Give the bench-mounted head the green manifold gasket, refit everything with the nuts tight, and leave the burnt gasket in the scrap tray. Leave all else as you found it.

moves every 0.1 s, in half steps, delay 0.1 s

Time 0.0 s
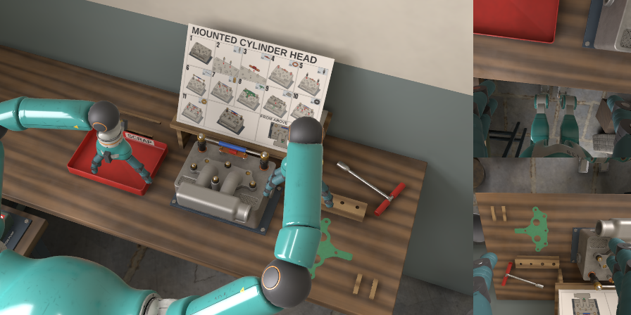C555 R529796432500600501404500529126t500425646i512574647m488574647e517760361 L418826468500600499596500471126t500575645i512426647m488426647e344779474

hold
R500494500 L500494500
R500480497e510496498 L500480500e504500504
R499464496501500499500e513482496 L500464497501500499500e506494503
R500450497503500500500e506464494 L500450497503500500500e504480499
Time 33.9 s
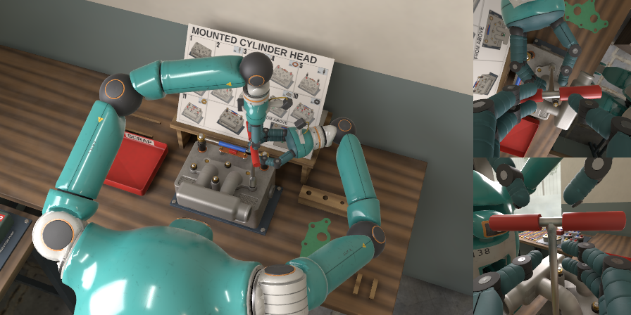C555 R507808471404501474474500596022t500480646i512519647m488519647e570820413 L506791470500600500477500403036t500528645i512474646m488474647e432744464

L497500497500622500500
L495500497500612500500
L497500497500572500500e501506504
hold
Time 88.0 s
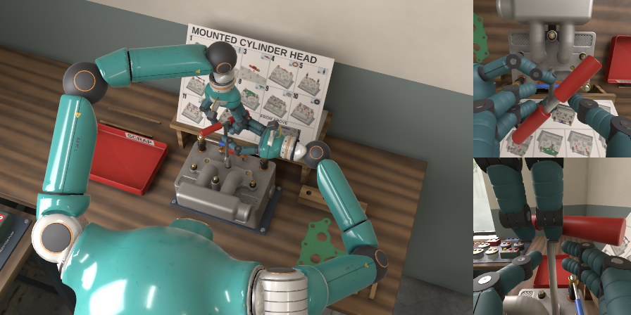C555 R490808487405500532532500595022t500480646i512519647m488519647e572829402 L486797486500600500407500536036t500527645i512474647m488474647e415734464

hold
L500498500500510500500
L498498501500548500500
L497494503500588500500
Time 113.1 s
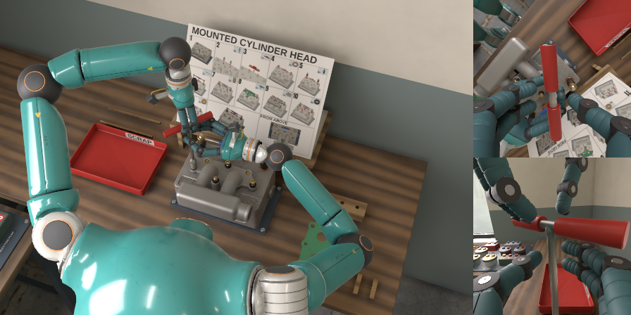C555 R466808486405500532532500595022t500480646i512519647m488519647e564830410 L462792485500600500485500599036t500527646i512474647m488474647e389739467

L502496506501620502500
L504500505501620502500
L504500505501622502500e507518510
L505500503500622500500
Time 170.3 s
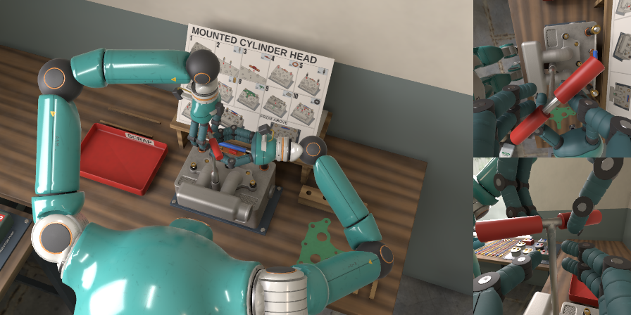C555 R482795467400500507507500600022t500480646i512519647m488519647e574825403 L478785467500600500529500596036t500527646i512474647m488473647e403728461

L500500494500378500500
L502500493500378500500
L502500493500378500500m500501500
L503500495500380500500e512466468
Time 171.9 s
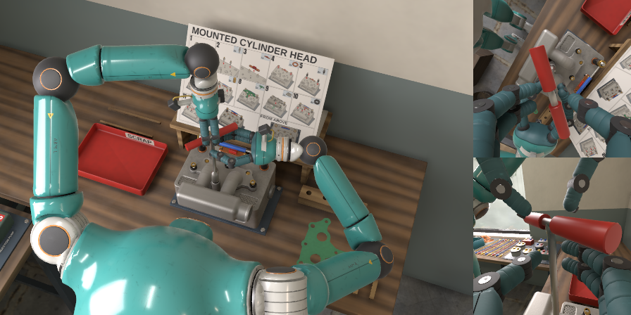C555 R482795467400500507507500600022t500480646i512519647m488519647e574825403 L478779467500600500506500600036t500527646i512474647m488474647e403725458

L502496506501620502500
L504500505501620502500
L505500503500620500500
L505500503500622500500
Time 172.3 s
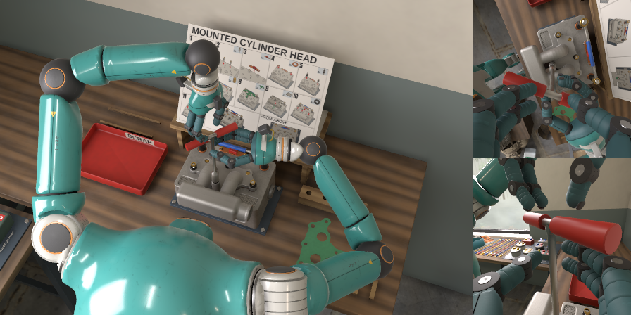C555 R482795467400500507507500600022t500480646i512519647m488519647e574825403 L478778468500600500582500558036t500527646i512474647m488474647e404731463

L507500502500622500500e511524516
L506500500501620502500
L506500498501620502500
L506500498500620500500
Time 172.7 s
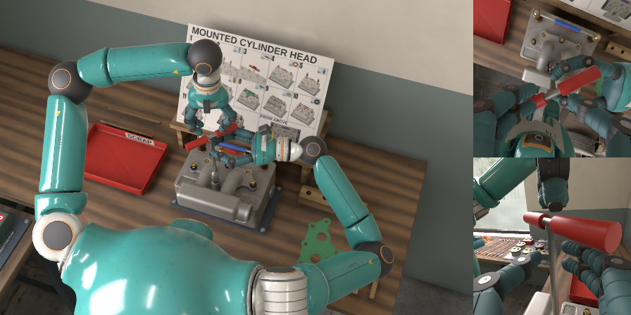C555 R482795467400500507507500600022t500480646i512519647m488519647e574825403 L480778468500600500596500472036t500527646i512474647m488474647e407737467

L506506498500612500500e511522511
L501526498500570500500e497506503
R500500500500498500500 L499546498500518500500e490500501
R501502502500488500500 L496538501498456501500e489496499
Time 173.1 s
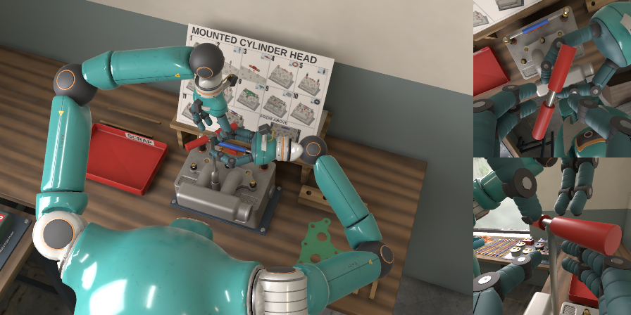C555 R482795466400500506506500600022t500480646i512519647m488519647e574825403 L480783467500600500569500428036t500527646i512474647m488474647e407740468

R499502504500476500500 L497514503500408500500e489482491
R499500504500470500500 L495498504502386499500e489472484
R499500504500470500500 L494498502500382500500
R499500504500472500500 L494500500499380498500
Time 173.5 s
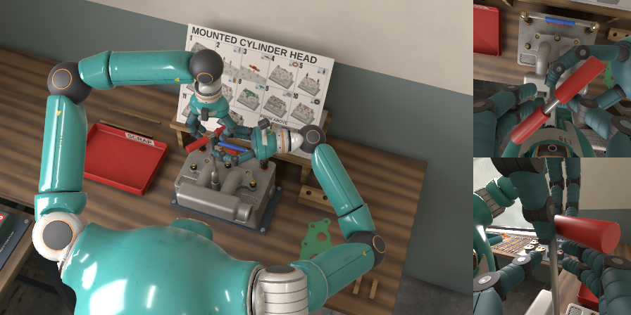C555 R482795467401500487487500599022t500480646i512519647m488519647e569823412 L479785468500600500600500496036t500527646i512474647m488474647e405735466

R497502505500472500500 L494500500499380498500
R497502505500470500500 L495500497500382500500e494468479
R497500505500472500500 L497500497500382500500
R499500502502484499500 L496498495500382500500
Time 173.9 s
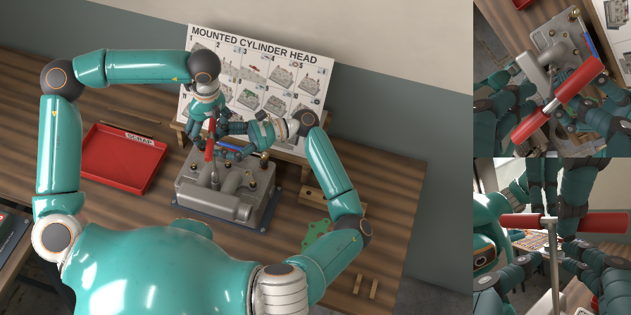C555 R482795468406499466466500594022t500480646i512519647m488519647e561820421 L478785468500600500567500575036t500527646i512474647m488474647e403729462

L496500495500384500500
L498500494500396500500
L498500494500414500500
L499500496500434500500
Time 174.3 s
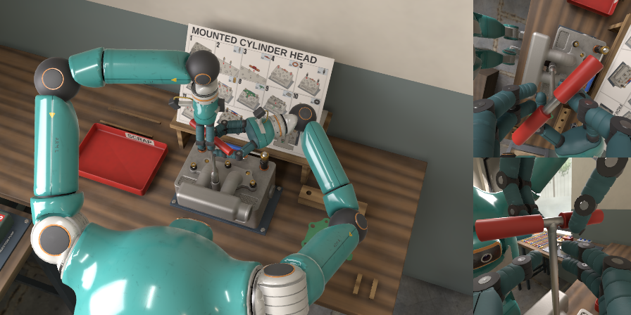C555 R482795468407500464464499593022t500480646i512519647m488519647e561820422 L477785466500600500491500600036t500527646i512474647m488474647e403724458

L501500498500450500500
L501500498500468500500
L500500500500480500500
hold
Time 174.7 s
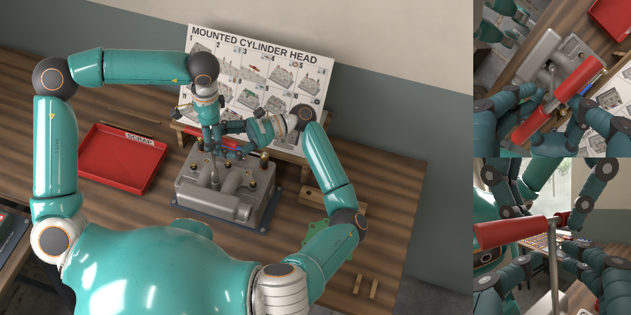C555 R482795468407500464464499593022t500480646i512519647m488519647e561820422 L478785466500600500470500595036t500527646i512474647m488474647e403723456

hold
R500500500500498500500
hold
hold
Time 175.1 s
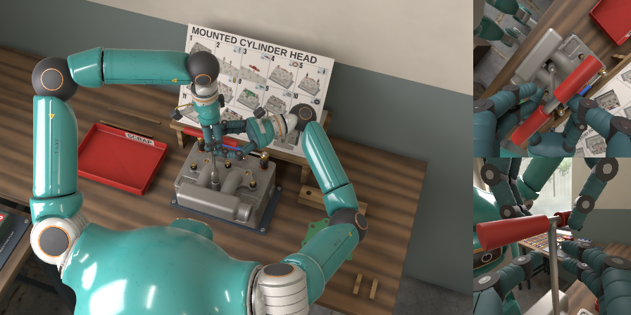C555 R482795468407500464464499593022t500480646i512519647m488519647e560819422 L478785466500600500469500595036t500527646i512474647m488474647e403722456

R496500499
R491498498
hold
hold
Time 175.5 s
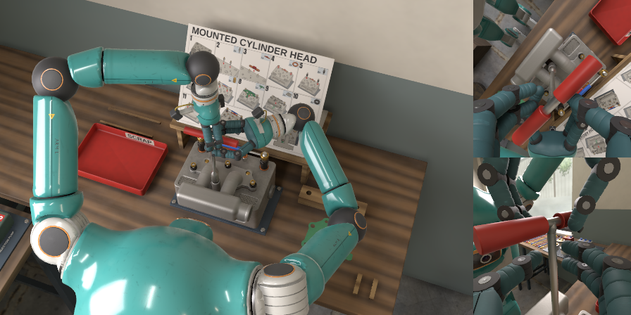C555 R481795467407500463463499593022t500480646i512519647m488519647e560820423 L478785466500600500469500595036t500527646i512474647m488474647e403723456

hold
Rt500505500i500495500m500495500
Ri500494500m500494500
Rt500505500m500494500
Rt500505500i500494500m500494500
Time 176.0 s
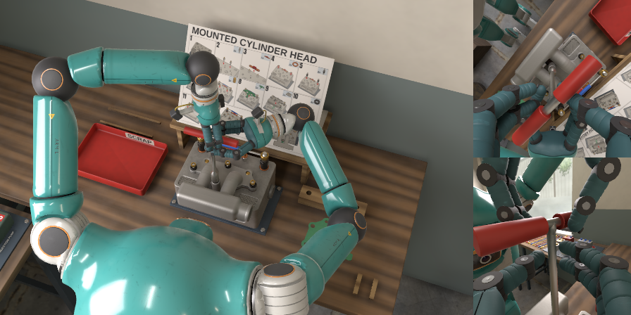C555 R481795467407500463463499593013t500484646i512514647m488514647e560820423 L478785466500600500469500595036t500527646i512474647m488474647e403723456

Rt500505500i500494500m500494500
Rt500505500i500494500m500494500
Rt500501499i500498499m500498499
Rt500507497i500495497m500494497
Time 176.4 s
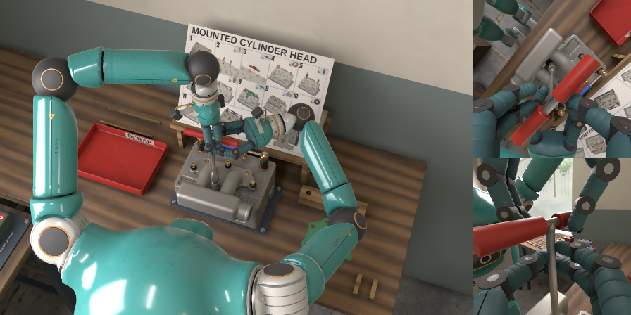C555 R481795467407500464464499593007t500487646i512511648m488511648e560820423 L478785466500600500469500595036t500527646i512474647m488474647e403723456

Rt500513494i500491495m500490495
Rt500517492i500488494m500487494
Ri500488495
Rm500487494
hold
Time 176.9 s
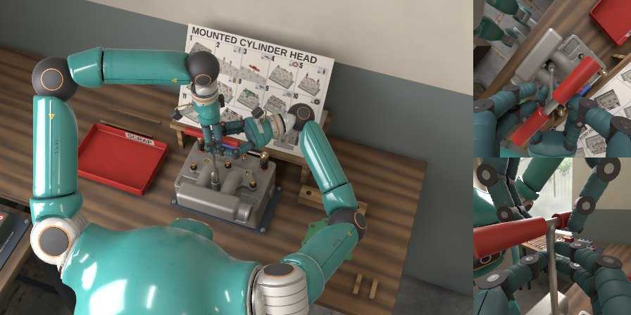C555 R481795467407500463463499593004t500488645i512510646m488510647e560820423 L478785466500600500469500595036t500527646i512474647m488474647e403723456

hold
L500484500
R500498500 L500466500
R499478498 L499458498
R502458499 L499456498
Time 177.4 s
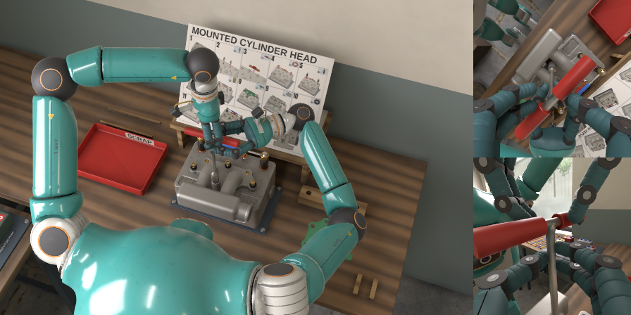C555 R481795467407500463463500593004t500488645i512510646m488510647e560819423 L478780466500600500469500595036t500527646i512474647m488474647e403721455

R513452501505504496500 L500446500
R527458501512506492500 L494438502
R556474501525510485500 L466446512
R584488503537516477500e562452470 L434464525
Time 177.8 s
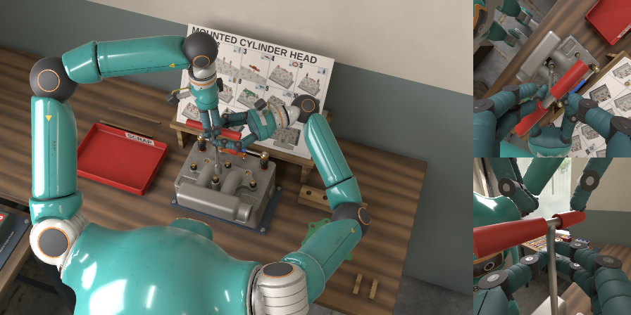C555 R487785467406509468467492594004t500488645i512510646m488510647e565812423 L475767467500600500469500595036t500527646i512474647m488474647e402718452

R597496504544520473500e569450456 L415490538
R598498502546520472500e563456451 L416518542
R599498504546520472500e556460447 L443552541
R599502504544518471500 L474582541
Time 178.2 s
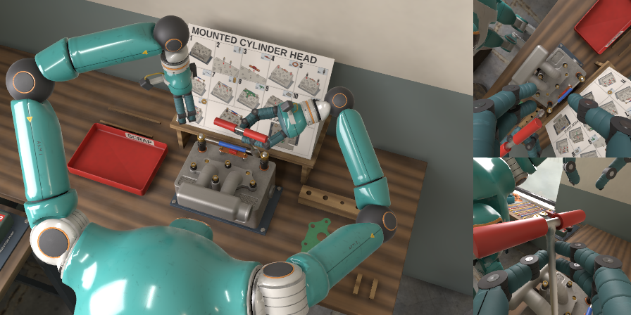C555 R506785468406533487477469592004t500488645i512510646m488510647e579803412 L459768474501600500469500595036t500527646i512474647m488474647e387722454

R601502503543514469500 L494592539
R602506502540510466500 L502598537
R601508503537504463500 L505596534e507530525
R599510504537502461500 L507592531
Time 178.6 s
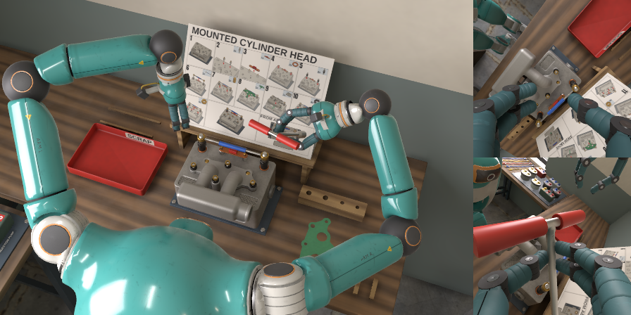C555 R528787470417555510474447581004t500488645i512510646m488510647e587796402 L458789482500600499469501595036t500527646i512474647m488474647e387730460

R599514504534502459500 L506576528
R598518502532500460500 L503556520
R599524504530492458500 L501530510
R597532504528482459500 L501510502
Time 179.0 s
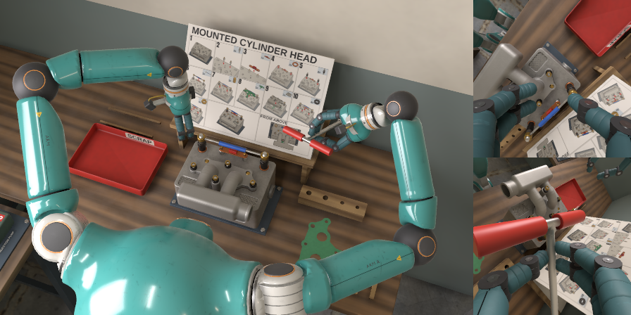C555 R550791471437573526457438566004t500488645i512510646m488510647e591791394 L459804488500600499469500595036t500527646i512474647m488474647e389735464

R592538503526478459500e509490475
R588542502524476460500e509492473
R578546503520470461500
R569552503516462460500
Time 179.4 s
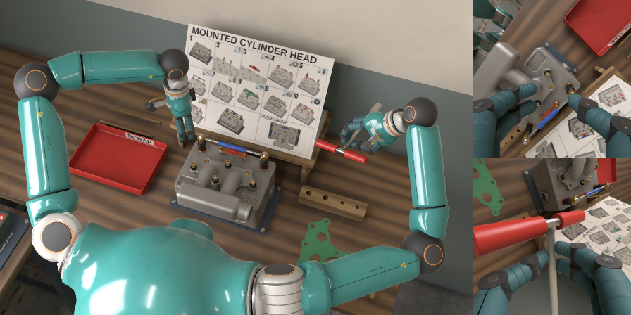C555 R570800472455583532429445544004t500488645i512510646m488510647e593790389 L459804488500600500469500595036t500527646i512474647m488474647e389734464

R559556504512458461500
R554558506510456462500
R545560504507454465500
R534560503502452468500
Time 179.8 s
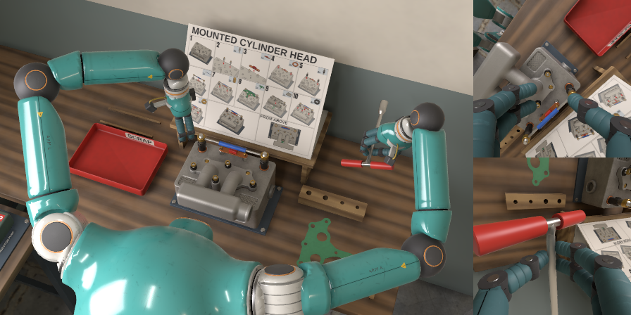C555 R584812473470591528407466514004t500488645i512510646m488510647e593792389 L459804488500600500469500595036t500527646i512474647m488474647e389735464

R528562503498450471500
R524562504496448472500
R518564503495448474500
R513564503494448477500
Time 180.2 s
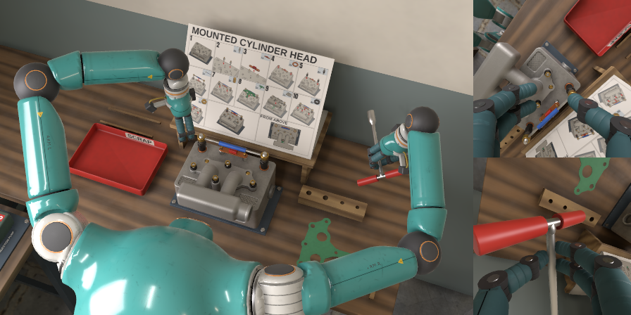C555 R590826473482597517403486478004t500488645i512510646m488510647e591794393 L459804488500600500469500595036t500527646i512474647m488474647e389735464

R509566502492448477500 L500500500
R507566502490448478500
R505564505488448480500
R504564507489450482500
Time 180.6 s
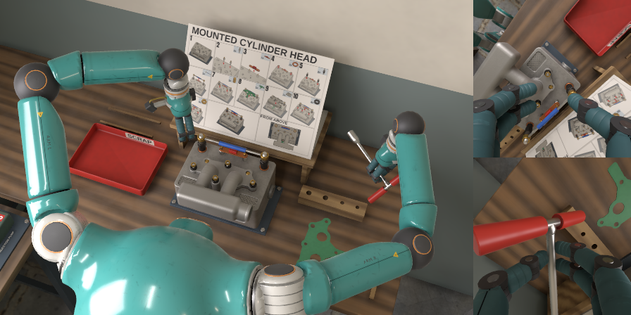C555 R592841473493600505417498444004t500488645i512510646m488510647e588798398 L459804488500600500469500595036t500527646i512474647m488474647e389735464

R503564512492466488500
R504564515496484495500
R506562521
R508560521
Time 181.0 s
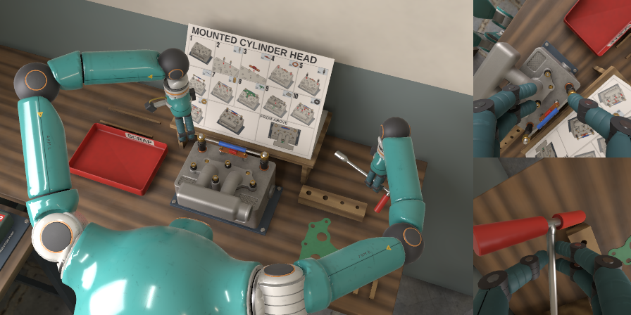C555 R594855476500600499431500428004t500488645i512510646m488510647e585803403 L459804488500600500469500595036t500527646i512474647m488474647e389735464

R504546515
R502534508
R504524507
R508520508
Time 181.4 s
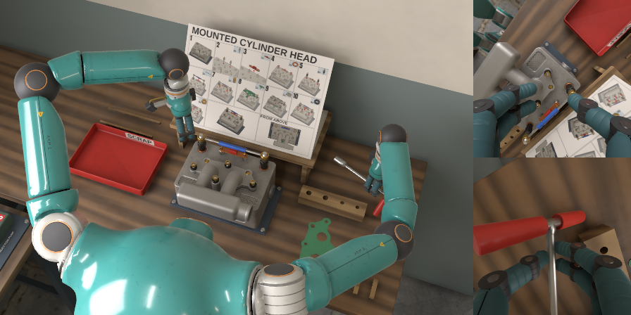C555 R595865479500600500431500428004t500488645i512510646m488510647e582806406 L459804488500600500469500595036t500527646i512474647m488474647e389735464

R511520511
R512520513
R512520513
R510520512
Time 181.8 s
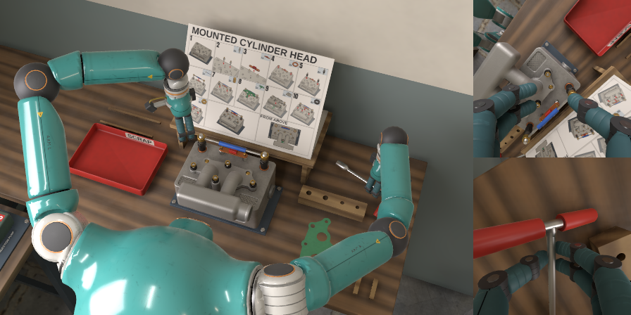C555 R598870481500600500431500428004t500488645i512509646m488509646e579807410 L459804488500600500469500595036t500527646i512474647m488474647e389735464

R508522508
R506524507
R506524507499500498500
R504522507i500493497m500492497
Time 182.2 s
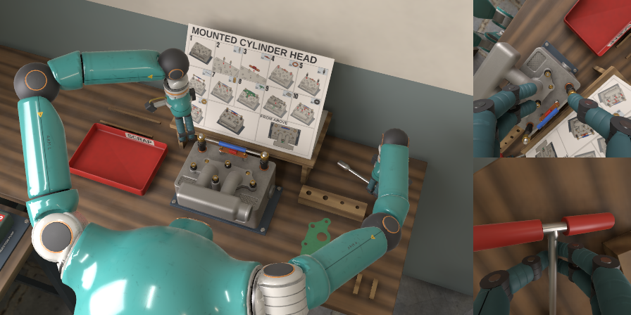C555 R599875483500600500431500428000t500496642i512504644m488504644e576809413 L459804488500600500469500595036t500527646i512474647m488474647e389735464

R503514503
hold
hold
hold
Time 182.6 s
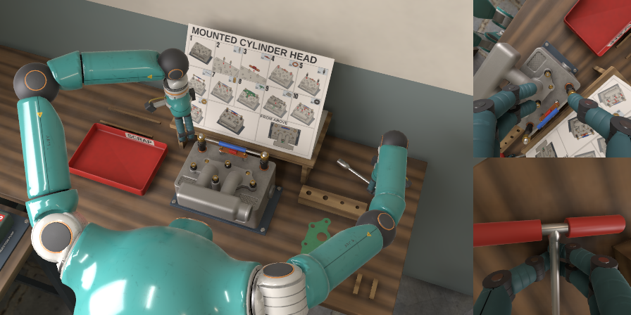C555 R600877484501600500431500428000t500496642i512503644m488503644e574809415 L459804488500600500469500595036t500527646i512474647m488474647e389735464

hold
hold
hold
L502498501
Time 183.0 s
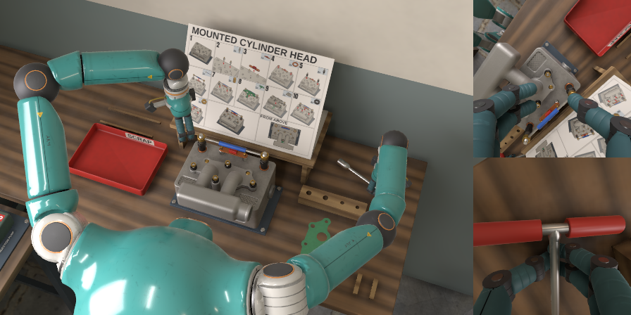C555 R600877484501600500431500428000t500496642i512503644m488503644e575809414 L459804488500600500469500595036t500527646i512474647m488474647e389735464

hold
hold
hold
R500504500t500504498i500497499m500496499
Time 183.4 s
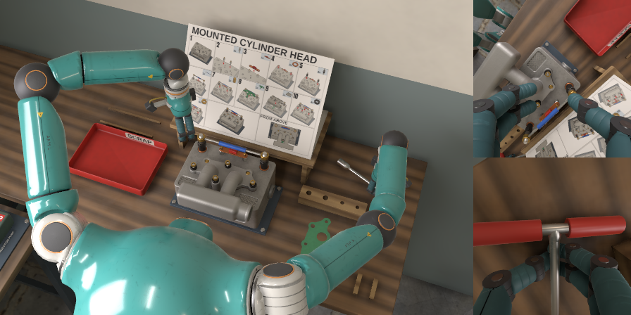C555 R600877484501600500431500428000t500496642i512503644m488503644e575809414 L459804488500600500469500595036t500527646i512474647m488474647e389735464

Rt500501500i500499500m500499500
Rt500498500i500502500m500502500
Rt500497500i500503500m500503500
Rt500496500i500504500m500504500
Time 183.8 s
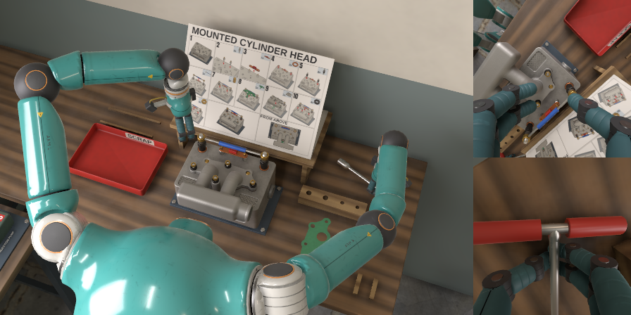C555 R600877484501600500431501428000t500495642i512504644m488504644e575809415 L459804488500600500469500595036t500527646i512474647m488474647e389735464

Rt500490501i500511501m500511501
Rt500482503i500519503m500519503
Rt500479504i500521503m500521503
Rt500480503i500519502m500520502
